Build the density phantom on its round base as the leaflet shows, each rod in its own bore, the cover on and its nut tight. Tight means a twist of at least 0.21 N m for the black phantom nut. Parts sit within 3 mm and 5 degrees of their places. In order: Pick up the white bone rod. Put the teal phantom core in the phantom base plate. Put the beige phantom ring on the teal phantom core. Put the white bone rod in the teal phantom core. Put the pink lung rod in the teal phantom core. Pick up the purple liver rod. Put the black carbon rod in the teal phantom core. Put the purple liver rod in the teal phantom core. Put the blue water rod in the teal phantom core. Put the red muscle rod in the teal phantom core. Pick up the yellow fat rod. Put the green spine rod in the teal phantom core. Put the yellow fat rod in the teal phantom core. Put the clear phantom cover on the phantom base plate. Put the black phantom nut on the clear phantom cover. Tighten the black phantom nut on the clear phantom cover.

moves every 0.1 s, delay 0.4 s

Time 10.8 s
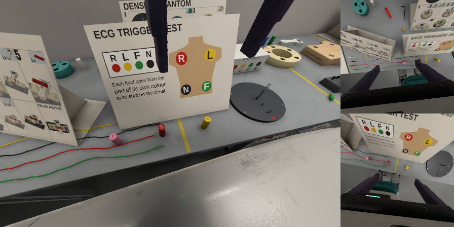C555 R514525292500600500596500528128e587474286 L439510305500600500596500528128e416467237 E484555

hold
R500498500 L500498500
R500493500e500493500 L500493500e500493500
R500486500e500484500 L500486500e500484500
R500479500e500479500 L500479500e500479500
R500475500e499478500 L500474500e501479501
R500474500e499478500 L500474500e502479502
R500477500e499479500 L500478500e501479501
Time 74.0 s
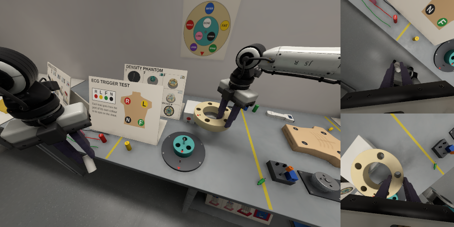C541 R554592338501600499549499413042e606517285 L435585295500600500584500554021e371516255 E500541

R468502482501464501500e489501508
R476514487500474502500e491507508
R487527493500486502500e496512506
R495528497
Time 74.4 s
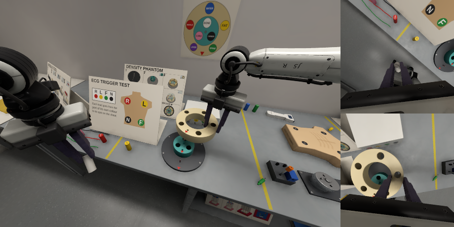C541 R540592330501600500589499455042e601517288 L435585295500600500584500554021e371516255 E500541

R498520499501499502500
R499509500
hold
hold
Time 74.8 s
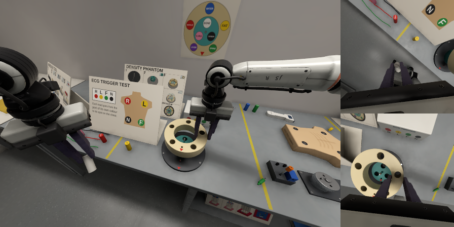C541 R533602326502600499598498480042e597521291 L435585295500600500584500554021e371516254 E500541

hold
hold
hold
hold
R499502499501500503500
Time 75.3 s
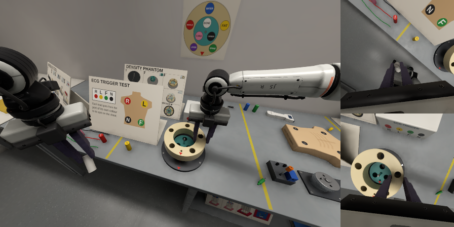C541 R533605326501600500598499480042e597522292 L435585295500600500584500554021e371516255 E500541

R499505499
R500507499500500503500
R500506499
R500507499
R499507500
R499508500
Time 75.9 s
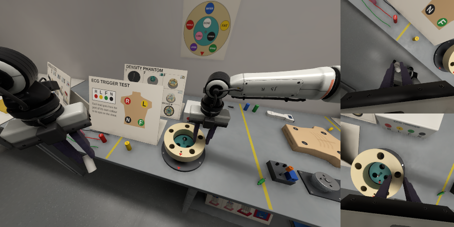C541 R533607326499600500598501480042e598524292 L435585295500600500584500554021e371516255 E500541

R499508500
R500509500
R499508500
R499504500
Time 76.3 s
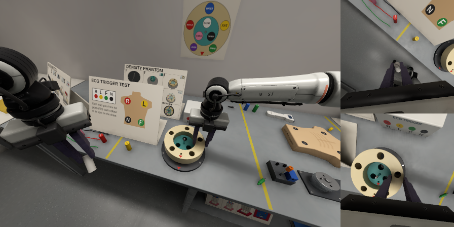C541 R533611325499600500598501480042e598526292 L435585295500600500584500554021e371516255 E500541

hold
R500498500
hold
R500500500500500500514
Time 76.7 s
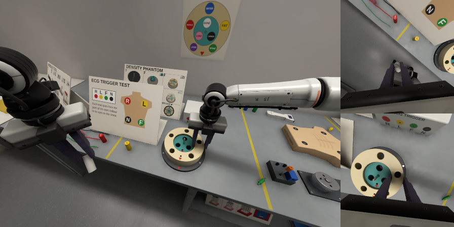C541 R533615325499600500598501480042e598528293 L435585295500600500584500554021e371516255 E500541

hold
hold
hold
hold
R500501499
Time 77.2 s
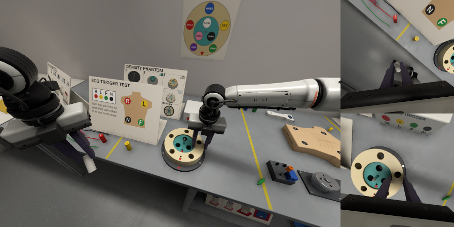C541 R533616325500600500598500480042e597528293 L435585295500600500584500554021e371516255 E500541

hold
hold
hold
R500486500 L512501506503503500500
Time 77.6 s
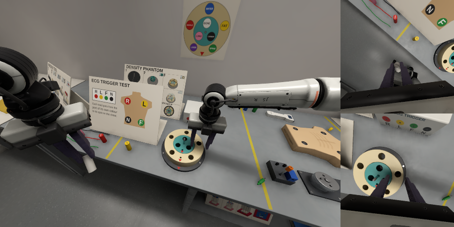C541 R532615326499600500598501480056e598528293 L435585296500600500584500554021e371516255 E500541

R502471498 L525501513507507501500
R513464491500501500500e514480487 L536502518511510502500
R525466483500502500500 L544502522513512502500
R536477475500503500500 L547502524513513501500e534480533
R542489470499504500500 L548502524513514501500e536483531
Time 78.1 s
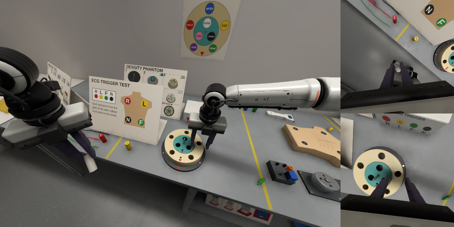C541 R533611326499600500598501480056e599525292 L438586297500600503586499551021e375513259 E500541

R545495468499504499500 L548502524514514501500e538487529
R545497468499504499500 L548502524514513501500e540489527
R544497469499504499500 L548502524514513501500e541492525
R541498472499504499500 L549501524514514501500e542494523
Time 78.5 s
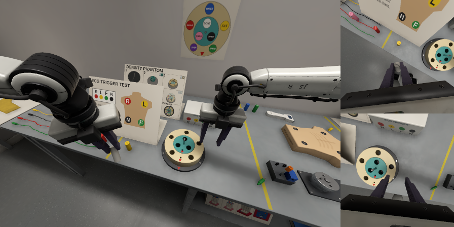C541 R545600317499600501597501477056e613521280 L456587307498598521594494534021e389505274 E500541

R532499478 L549500525514514501500e542497520
R522499485499501499500 L548501525514513501500e542501518
R511500492499501499500 L548501524514513501500e541502515
L549500524514514501500e540503512
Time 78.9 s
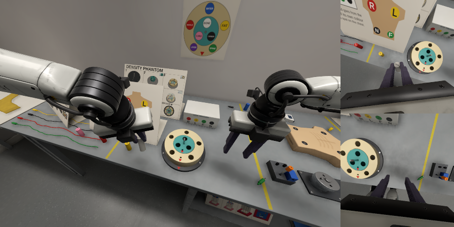C541 R564598304499600501596501471056e628525260 L477588317502592540599492513021e408501285 E500541

R501500500 L548501524514514501500
L545504522514513501500
L535516517511510501500
L523528511507506500500
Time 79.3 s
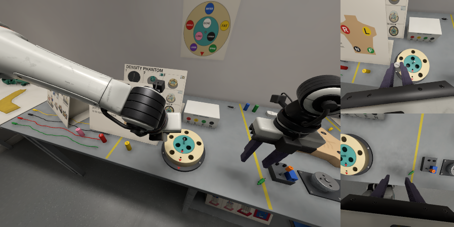C541 R572597298500600500595500469056e632528253 L499588327509582556599495491021e426502292 E500541

L511529507504503500500
L502522503
L499512501
hold
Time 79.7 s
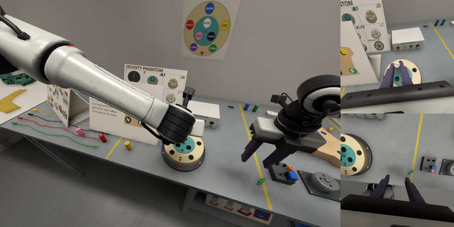C541 R572597298500600500595500469056e632528253 L516594335518572567597500474021e440509297 E500541

hold
hold
hold
hold
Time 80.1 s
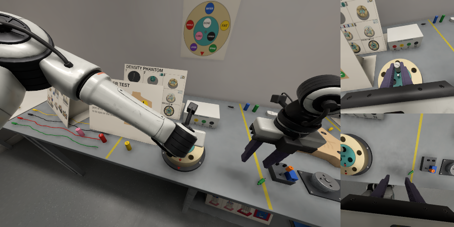C541 R572597298500600500595500469056e632528253 L518602336519570568596500473021e443513299 E500541

hold
L499504500
L499507500
L500508500
L500507499
L500509499
L500512500
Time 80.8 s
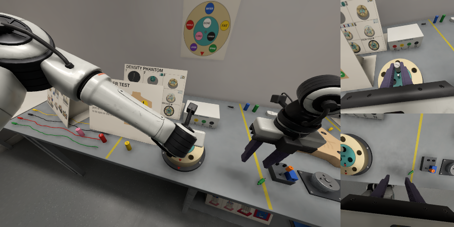C541 R572597298500600500595500469056e632528253 L517603336519571568596500473021e443514299 E500541

L500515500
L500515500
L500514500
L500511500
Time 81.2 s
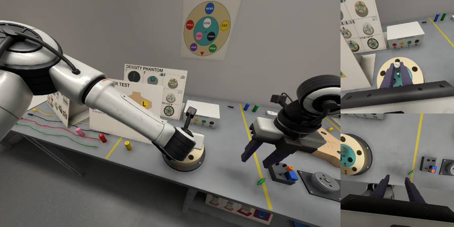C541 R572597298500600500595500469056e632528253 L517606336519570568596500473021e444517300 E500541

hold
hold
L500500499
hold
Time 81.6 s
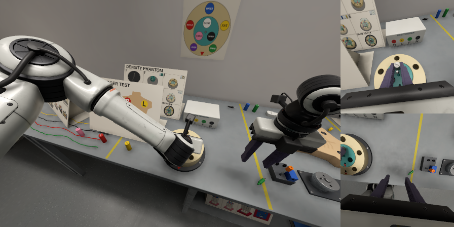C541 R572597298500600500595500469056e632528253 L517613336519570568596501473021e445521301 E500541

L500500500500500500513
hold
hold
hold
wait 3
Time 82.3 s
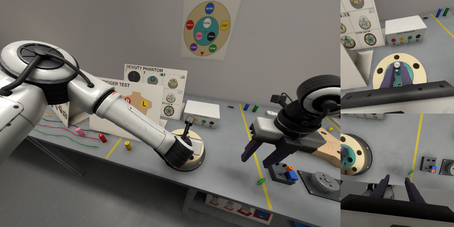C541 R572597298500600500595500469056e632528253 L517613336519570568596500473021e445521301 E500541

hold
L500486500
L498472500499500500509
L488466499496498500500
L476469498492495500500e473471490
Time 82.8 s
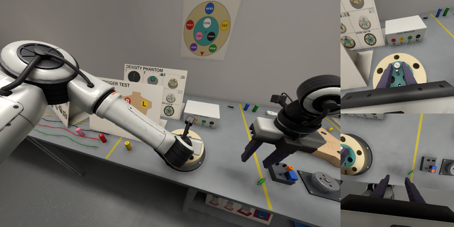C541 R572597298500600500595500469056e632528253 L517613336519570568596500473034e445521301 E500541

L463481497488493500500e465476489
L453493496485491500500
L448499496484490500500
L448502496484490501500
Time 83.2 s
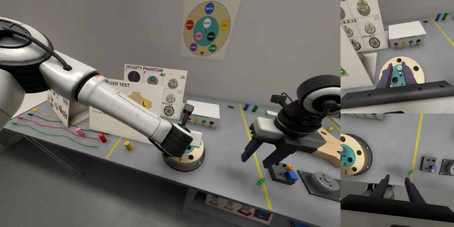C541 R572597298500600500595500469056e632528253 L512601336517574565597499476034e437511298 E500541

L448503495484490501500
L448503495483489501500
L448502495483489501500
L448502495484490501500
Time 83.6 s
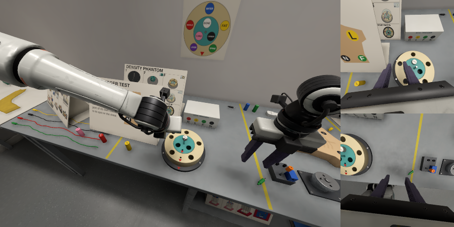C541 R572597298500600500595500469056e632528253 L491599334509587548599495491043e418507293 E500541

L448501495484490501500e471506485
L448501495483490501500e475506486
L448501497484490501500e479509488
L448501500485490501500e482510490
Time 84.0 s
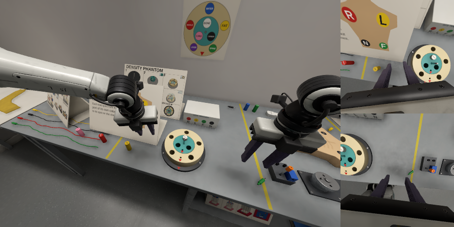C541 R572597298500600500595500469056e632528253 L468600332503596526600495507043e401509286 E500541

L447500506491494501500e482509488
L446500511497498501500e481509486
L446501515e482510486
L447500518e487507489
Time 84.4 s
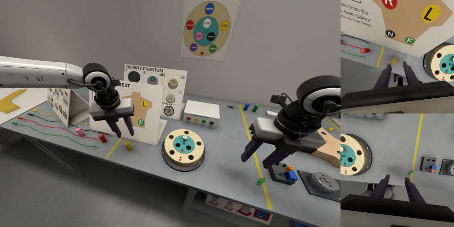C541 R572597298500600500595500469056e632528253 L446600330501600503597499523043e391513280 E500541

R500500500 L448500518
L448500518
L448500518e492516497
L447500519e495514499
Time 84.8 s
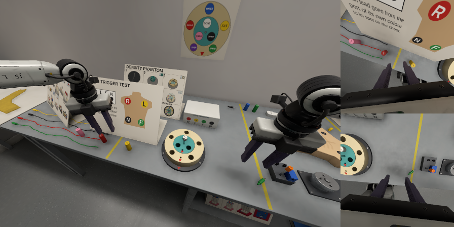C541 R572597298500600500595500469056e632528253 L422600336501600500597499525043e383517274 E500541

L447501519
L449501518
L453508517
L460516515
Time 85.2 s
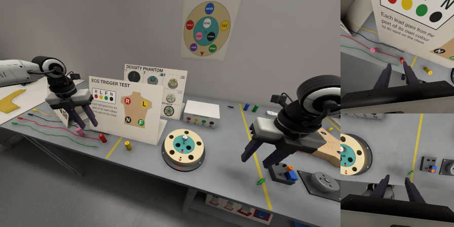C541 R572597298500600500595500469056e632528253 L399600344501600500597499525043e380522272 E500541

L476520509
L492520504
L499512502
L500504501
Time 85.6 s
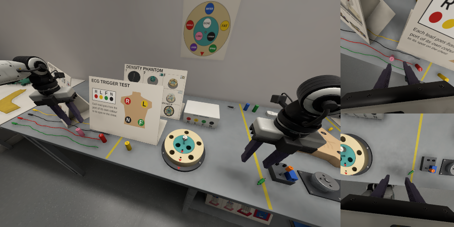C541 R572597298500600500595500469056e632528253 L379604351501600499597499525043e382527276 E500541

hold
hold
hold
L501510499
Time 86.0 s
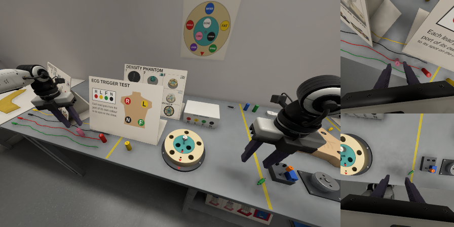C541 R572597298500600500595500469056e632528253 L376609351500600500597500525043e383530278 E500541

L500520498
L500522498
L500518499
L500511500
hold
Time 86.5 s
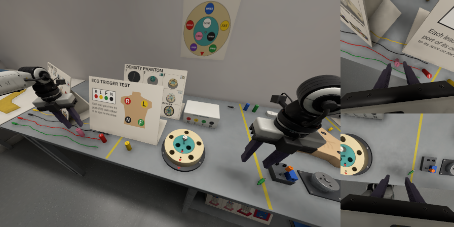C541 R572597298500600500595500469056e632528253 L376613351500600500597500525043e382532278 E500541

hold
hold
hold
L500500500500500500466
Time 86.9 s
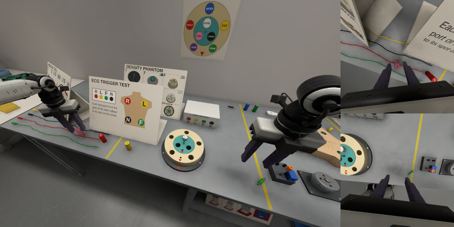C541 R572597298500600500595500469056e632528253 L376618351500600500597500525043e383534278 E500541

hold
hold
hold
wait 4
L500486500
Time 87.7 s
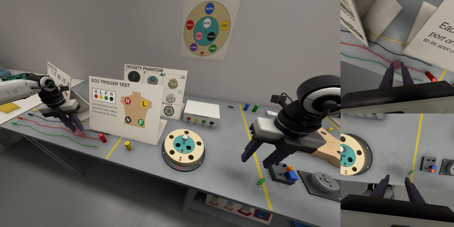C541 R572597298500600500595500469056e632528253 L376618351500600500597500525021e383534278 E500541

L500470500
L500455500e500479497
L503449499e501476496
L514452497499497500500
L527461495499493500500
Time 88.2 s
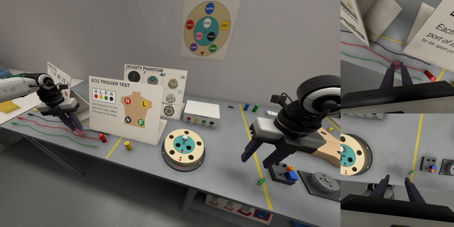C541 R572597298500600500595500469056e632528253 L376612351500600500597500525021e382531277 E500541

L541476493499490500500
L550490491499489500500
L554498490500488499500
L555500490500488499500e505491502
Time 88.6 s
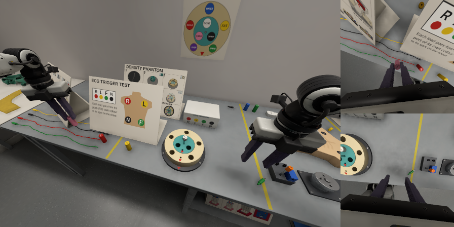C541 R572597298500600500595500469056e632528253 L382592350500600500596500529021e382522275 E500541

L555500490500488499500e509489506
L555500490500487499500e512490509
L555500490500487499500e514492511
L554501490499488499500e517492513
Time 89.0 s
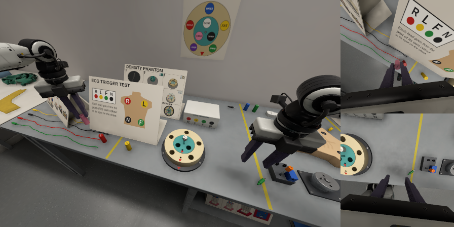C541 R572597298500600500595500469056e632528253 L405589346499600500589500546021e383518274 E500541

L555500490500488499500
L555500490500487499500
L555500490500487499500
L554500490500488500500e529490516
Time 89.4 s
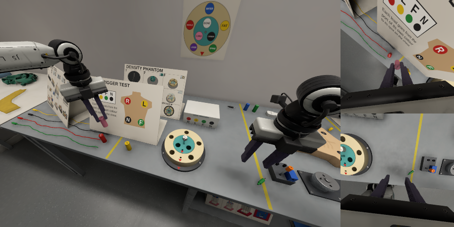C541 R572597298500600500595500469056e632528253 L429590342499600500579501562021e389514279 E500541

L554500490500488500500e532489515
L555500490500487499500e534491514
L555500490500487499500
L554499491500488499500
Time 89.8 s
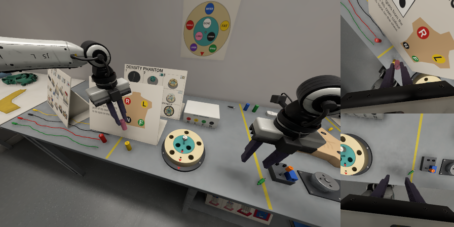C541 R572597298500600500595500469056e632528253 L453590337499600500566501575021e400510286 E500541

L554500490500488499500
L555500490500487499500
L555501490500487500500e545497507
L553503491500488500500e545498504
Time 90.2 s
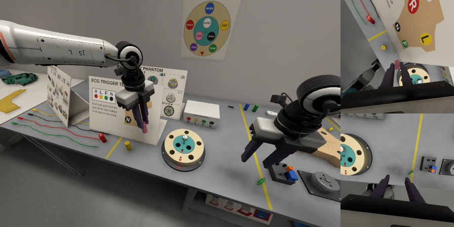C541 R572597298500600500595500469056e632528253 L477589333499600500550501586021e416506292 E500541

L542515493501491499500
L529528494501494499500
L515530498
L504524499500499499500
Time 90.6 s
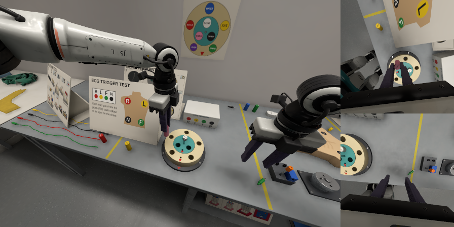C541 R572597298500600500595500469056e632528253 L500590329499600499533501594021e436506295 E500541

L500513500
hold
hold
hold
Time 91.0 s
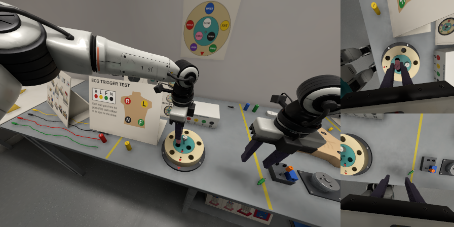C541 R572597298500600500595500469056e632528253 L508601328500600500527500596021e443511298 E500541

L499500500
hold
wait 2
L500504500
L499508500
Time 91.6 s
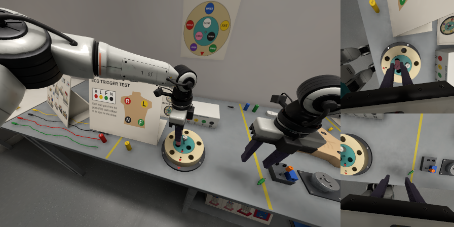C541 R572597298500600500595500469056e632528253 L508602328500600500527500596021e443512298 E500541

L499509500
L499508500
L500509500
L500512500
L500516500
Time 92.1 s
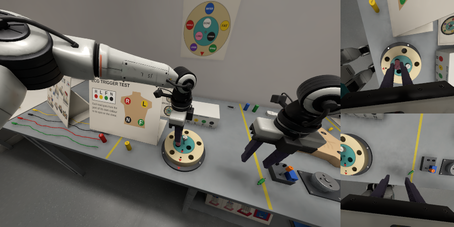C541 R572597298500600500595500469056e632528253 L508604328500600500527500596021e443513298 E500541

L500518500
L500516500
L500512500
L500506500
